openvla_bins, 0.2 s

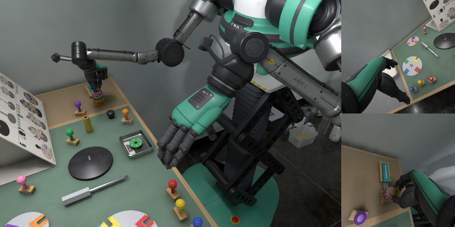R -312 -111 1081, 3 81 59, 11 -59 80, 17, tips 15 29 124, 24 62 125, 6 59 125, -10 43 56, -22 42 51. L 37 65 528, 3 80 60, 89 -30 35, 96, tips 15 12 123, 21 -106 124, 4 -106 125, -12 -107 122, -28 -104 102. Base. Camera 640, -2 -80 -60

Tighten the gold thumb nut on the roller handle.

128 128 128 128 120 123 8 125 116 132 129 133 130 128 133 129 128 128 128 128 128 128 128 128 128 128 128 128 255 128 128 128 128 128 128 128 128 128 128 128 128 128 128 128 128 128 128
